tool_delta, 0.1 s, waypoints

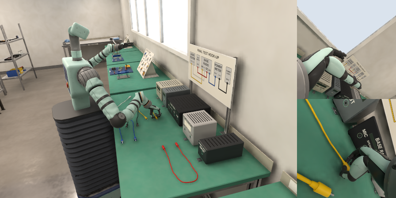R 8 704 1196, 8 97 -23, 95 0 31, 3, tips 14 27 91, 15 49 92, 5 37 62. L -195 242 1670, 44 -18 -88, -90 -3 -44, 81, tips 13 10 103, 18 -89 104, 3 -89 105. Base. Camera 1553, -3 42 91, 100 7 0

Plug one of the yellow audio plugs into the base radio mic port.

R500500502499501501497t501508495i502491494m500500497 L500500501500500500500 B500500500
